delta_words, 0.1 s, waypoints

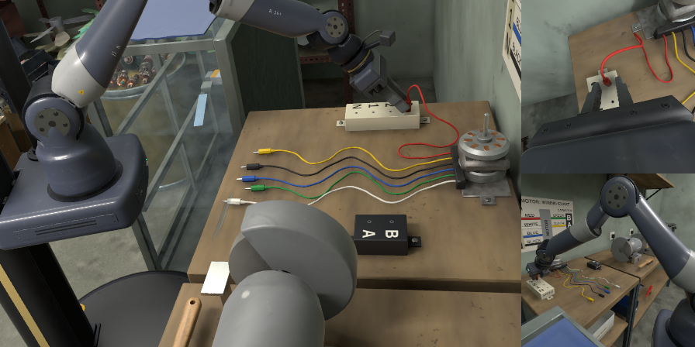R 209 589 1030, 63 77 -11, -18 1 -98, 29. Camera 647, -9 57 81, 99 15 0

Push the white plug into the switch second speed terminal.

R left 36 up 30 near 4
